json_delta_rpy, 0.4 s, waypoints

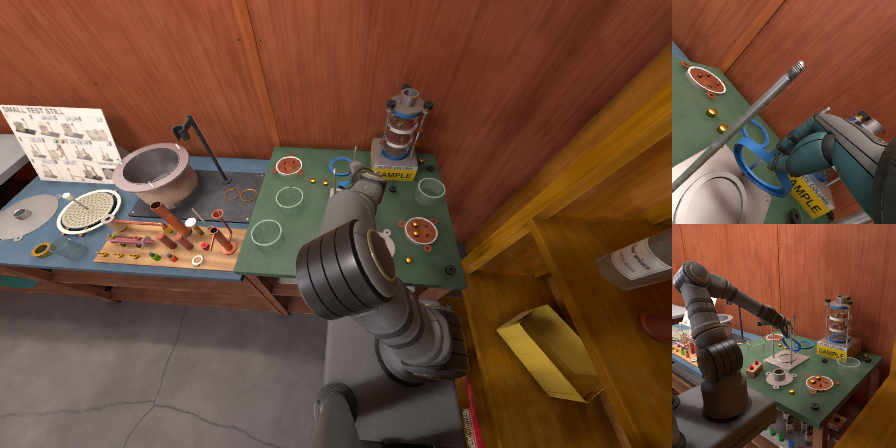R 523 139 136, 34 5 -94, 93 12 34, 0, tips 14 30 106, 18 43 106, 2 42 107. Base. Camera 9 163 667, 54 3 -84, 6 -100 0

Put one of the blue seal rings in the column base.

{"arm": {"position": {"x": -35.6, "y": 2.0, "z": -44.7}, "rotation": {"roll": -1.9, "pitch": 11.2, "yaw": -0.2}, "thumb": {"thumb_x": -0.6, "thumb_y": 10.0, "thumb_z": -2.9}, "index": {"index_x": -1.4, "index_y": -5.3, "index_z": -1.4}, "middle": {"middle_x": 0.9, "middle_y": -4.9, "middle_z": -2.5}}, "base": {"forward": 0.1, "left": 0.0, "turn_left": 0.0}}
